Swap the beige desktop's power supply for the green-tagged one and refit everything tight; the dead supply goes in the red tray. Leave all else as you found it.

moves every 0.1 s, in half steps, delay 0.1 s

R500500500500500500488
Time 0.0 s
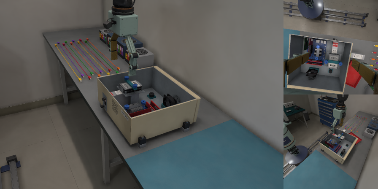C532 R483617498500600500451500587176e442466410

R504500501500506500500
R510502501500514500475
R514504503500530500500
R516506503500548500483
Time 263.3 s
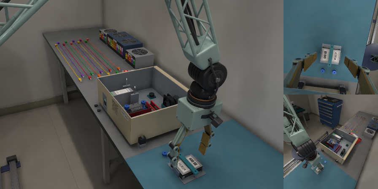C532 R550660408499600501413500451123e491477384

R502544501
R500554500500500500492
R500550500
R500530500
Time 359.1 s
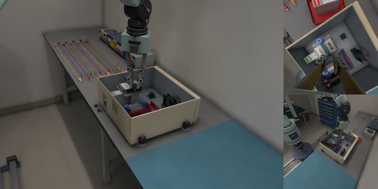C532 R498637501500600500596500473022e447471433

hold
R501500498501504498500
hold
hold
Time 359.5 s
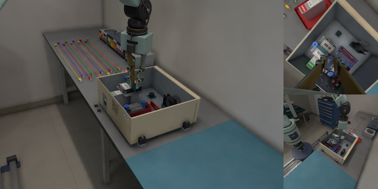C532 R498637501500600500589500455022e447471433

R503500499498494499510
R503500499498466499506
R503500499500436500500
R501500498500422500500
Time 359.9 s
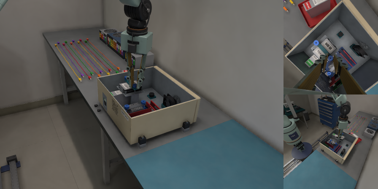C532 R499637501500600500596500470029e447471433

R498500499500418500500
R497500501500418500500
R500500500500420500500
R500500500500420500500
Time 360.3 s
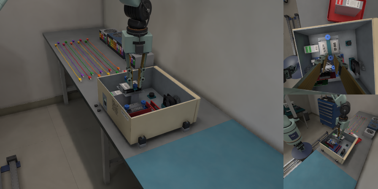C532 R498637501500600500595500531028e447471432

R500500500500420500500
R500500500500420500500
R500500500498420499500
R500500500498420499500
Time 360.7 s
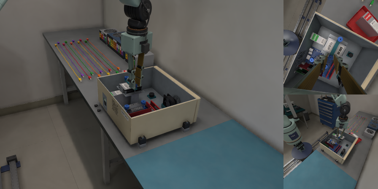C532 R498637501500600500561500579028e447471432

R500500500500420500500
R503500499500420500500
R500500500500422500500
R500500500500422500500
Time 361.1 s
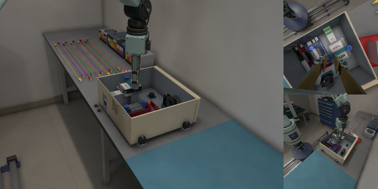C532 R499637501500600500505500600028e447471433

R500500500500420500500
R500500500500420500500
R500500500500420500500
R500500500500420500500
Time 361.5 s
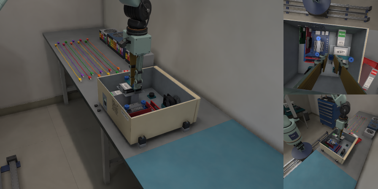C532 R498637501500600500447500585028e447471432

R500500500500420500500
R500500500498420499500
R500500500498420499500
R500500500500420500500
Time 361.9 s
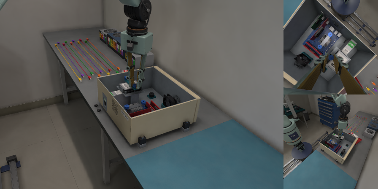C532 R498637501501600500408501540028e447471432

R500500500499420502500
R500500500500420500500
R500502500500420500500
R500500500500420500500
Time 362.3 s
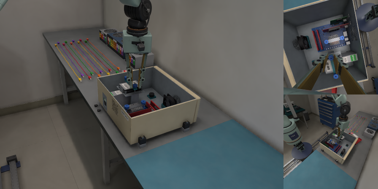C532 R498637501500600500402500480028e447471433

R500500500500420500500
R500500500500420500500
R500500500500422500500
R500500500500422500500
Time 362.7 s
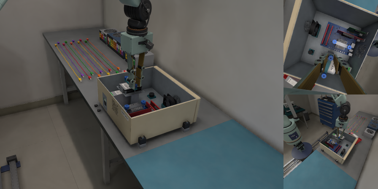C532 R498637501500600500431500428028e447471433

R500500500500420500500
R500498500500420500500
R500500500500420500500
R500500500500420500500
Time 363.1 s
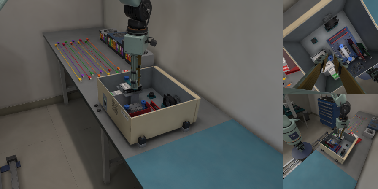C532 R498637501500600500484500401028e447471432

R500500500500420500500
R500500500500420500500
R500500500500420500500
R500500500500424500489
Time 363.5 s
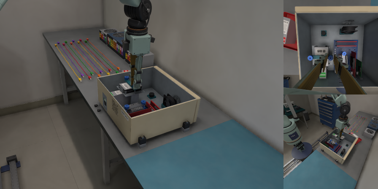C532 R498637501500600500543500410028e447471432

R500500500500474500500
R500500500500538500500
R500500500500574500500
R501500498500582500500
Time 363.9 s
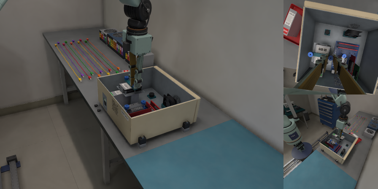C532 R498637501500600500545500411022e447471433

R500500500500582500500
R500500500500580500491
R500500500500580500500
R500500500500580500500
